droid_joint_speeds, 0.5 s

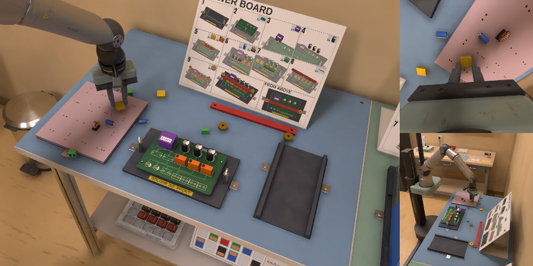R joints 12 40 -4 90 3 50 -63, 595 -142 27, 0 0 -100, -72 70 0, 25. Torso joints 503. Base. Camera -4 -616 760, 61 22 -76, 40 -91 6

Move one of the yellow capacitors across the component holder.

[0.01, 0.02, 0.00, 0.00, 0.00, -0.02, -0.02, 1.00, 0.000, 0.000, 0.000, 0.000]
